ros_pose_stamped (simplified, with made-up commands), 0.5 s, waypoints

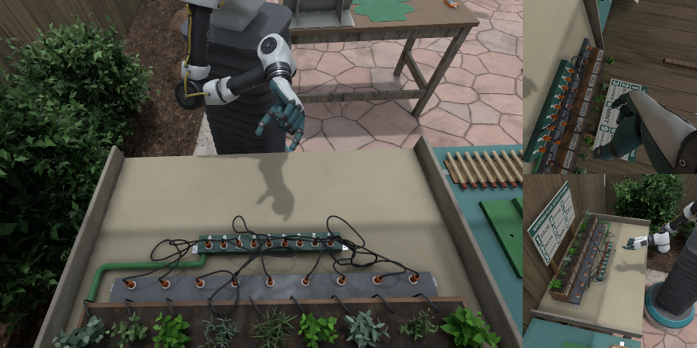R 319 -466 265, -12 -87 -48, 98 -18 8, 57, tips 15 -3 124, 15 96 125, 6 44 75, -10 40 66, -21 39 60. Base. Camera 490 -871 758, -27 50 -83, 91 42 -4
pose: {position: {x: 0.3194, y: -0.4656, z: 0.2650}, orientation: {x: 0.672, y: 0.536, z: -0.370, w: 0.352}}
gripper: {position: 0.0573}
thumb: {thumb_x: 0.0148, thumb_y: -0.0025, thumb_z: 0.1244}
index: {index_x: 0.0145, index_y: 0.0961, index_z: 0.1251}
middle: {middle_x: 0.0064, middle_y: 0.0436, middle_z: 0.0746}
ring: {ring_x: -0.0099, ring_y: 0.0403, ring_z: 0.0660}
little: {little_x: -0.0214, little_y: 0.0387, little_z: 0.0599}
base: {forward: 0.0000, left: 0.0000, turn_left: 0.000}

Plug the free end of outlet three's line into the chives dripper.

finished: true
